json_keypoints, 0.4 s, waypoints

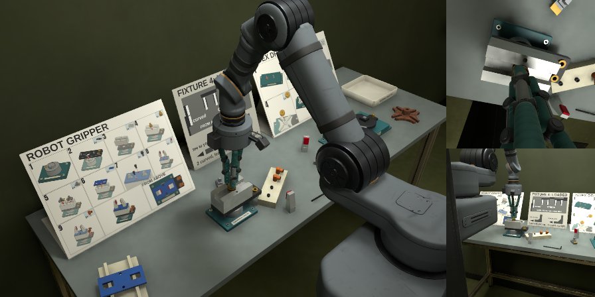R 557 11 129, 0 0 -100, 87 -50 0, 11. Base. Camera -95 592 884, 61 -52 -59, -65 -76 -1
{"arm": {"points": [557.2, 10.7, 248.8, 544.1, 18.7, 128.8, 570.7, 3.4, 128.8]}, "base": [0.0, 0.0, 0.000]}

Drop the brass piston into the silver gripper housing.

{"arm": {"points": [557.1, 10.7, 240.2, 548.6, 16.2, 120.2, 566.3, 6.0, 120.3]}, "base": [0.1, 0.0, 0.000]}
